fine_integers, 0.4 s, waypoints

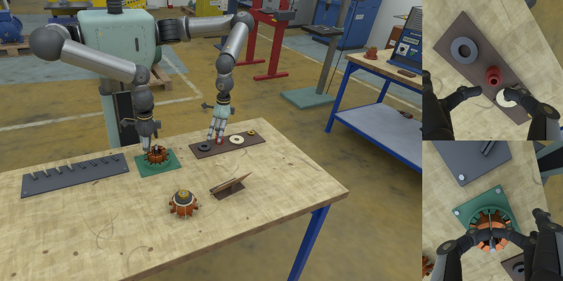R 478 -3 80, -7 3 -100, -92 38 7, 0, tips 0 -10 128, 23 78 145, 0 5 130, -23 78 145. L 472 334 76, 1 0 -100, -71 71 -1, 34, tips 0 27 129, 23 -103 129, 0 -25 131, -23 -103 129. Base. Camera 1402 -196 771, -73 38 -57, 43 90 5
47779,-254,8002,17185,-25788,-904,0,0,-1014,12830,2303,7762,14538,0,478,13017,-2303,7808,14483,47248,33417,7578,-11971,28963,-113,3389,0,2691,12922,2303,-10283,12877,0,-2467,13091,-2303,-10294,12871,0,0,0

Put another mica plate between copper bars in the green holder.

47748,-282,6673,17222,-25853,-903,0,0,-783,12642,2303,7753,14545,0,-37,12656,-2303,7772,14499,47258,33401,7582,-11970,28962,-106,3362,0,2721,12872,2303,-10312,12830,0,-2456,13100,-2303,-10247,12828,9,13,3
